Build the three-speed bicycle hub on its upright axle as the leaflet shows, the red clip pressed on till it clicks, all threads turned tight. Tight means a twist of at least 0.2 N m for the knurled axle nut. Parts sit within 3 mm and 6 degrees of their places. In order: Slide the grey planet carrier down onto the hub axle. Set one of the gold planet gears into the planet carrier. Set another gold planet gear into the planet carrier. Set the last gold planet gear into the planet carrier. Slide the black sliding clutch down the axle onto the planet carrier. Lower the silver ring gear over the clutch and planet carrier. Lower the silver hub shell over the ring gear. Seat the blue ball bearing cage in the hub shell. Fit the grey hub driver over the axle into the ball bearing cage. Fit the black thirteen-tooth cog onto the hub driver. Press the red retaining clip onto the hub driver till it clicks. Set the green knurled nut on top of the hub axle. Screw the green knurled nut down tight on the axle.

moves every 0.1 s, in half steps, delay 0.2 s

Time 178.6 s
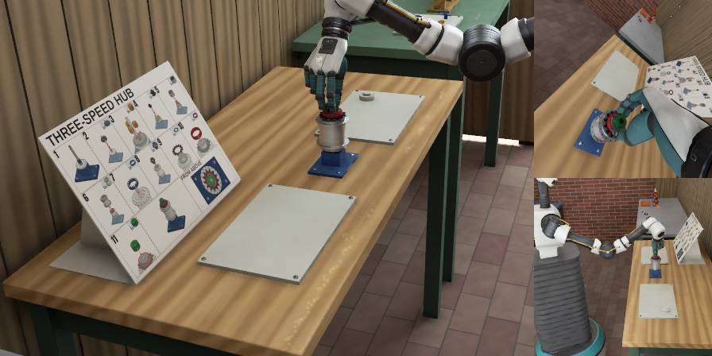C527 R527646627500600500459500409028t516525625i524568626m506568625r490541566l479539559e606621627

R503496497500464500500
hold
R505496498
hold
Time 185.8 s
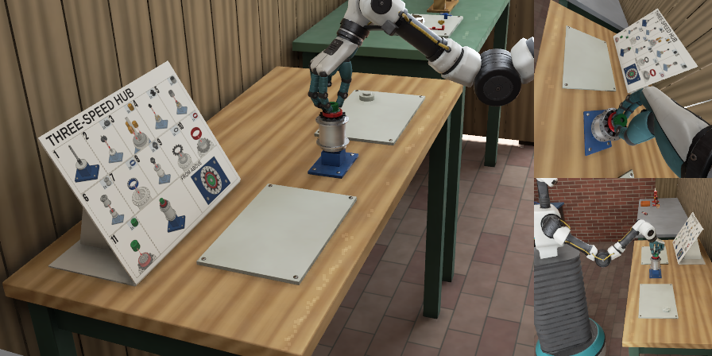C527 R527646627500600500409500459017t514531624i524563625m505564625r490540563l479539557e614635624

R503494497500610500500t503517495i498492498m500492497r500500497l500500498
R503496497503610499500t503512497i498494498m500494498l500500498
R503496499503610499500t502508498i499495498m500495498r500501497l500500498
R503496497501610498500t502505499i499496499m500497499l500501498
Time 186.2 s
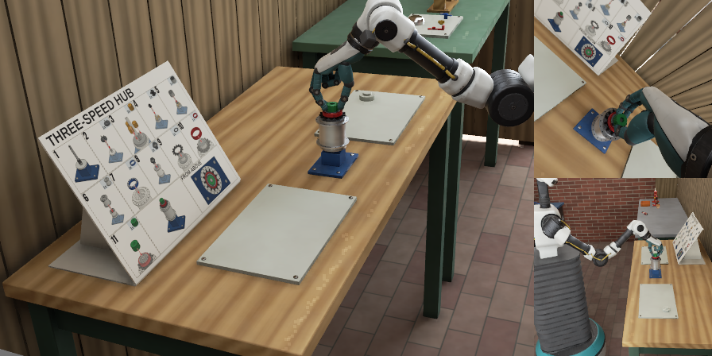C527 R527646627499600498406500534018t515531624i524564625m506565625r490540559l479540554e616641609

R503496499501610498500t501504499i499496499
R503496499501610496500t500506499i499495499m500495499r500502500
R503494497501606496500t500508498i499494498m500495498r500502499
R503494497501596498500t500509497i499494498
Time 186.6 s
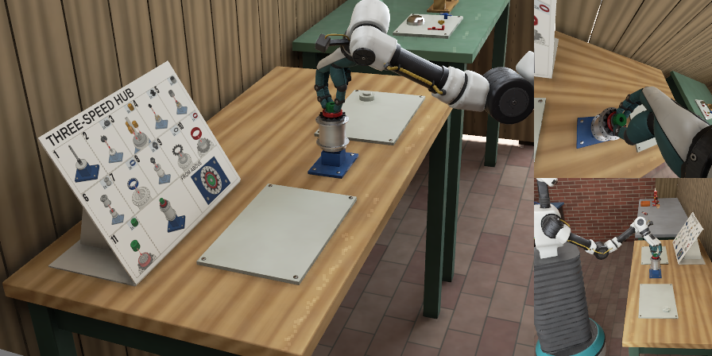C527 R527646627499600499455501589020t516530624i524564625m506565625r490541557l478541552e611635597

R503496497500584500500t500507498i499495499m500496499l500501499
R505494498500566500500t500508498m500496499
R505494498500536500500t501512497i499492498m499494498
Rt501515496m499493497
